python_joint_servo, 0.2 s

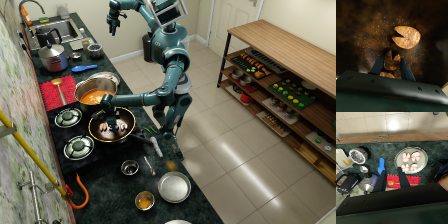R joints 130 73 -101 121 -80 101 -158, 384 -329 1206, 26 -9 -96, -41 89 -19, 30. L joints 100 67 -109 89 -86 80 19, 472 418 999, 0 0 -100, -3 -100 0, 42. Torso joints 467. Base. Camera 383 1293 1992, -18 -67 -72, -97 26 0
right.servo_j([2.267, 1.270, -1.759, 2.110, -1.401, 1.767, -2.764])
right.gripper.move(0.030)
left.servo_j([1.741, 1.166, -1.907, 1.554, -1.503, 1.391, 0.336])
left.gripper.move(0.042)
torso.move(0.467)
base.move(0.000, 0.000, 0.000)

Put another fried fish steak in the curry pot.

left.gripper.move(0.040)
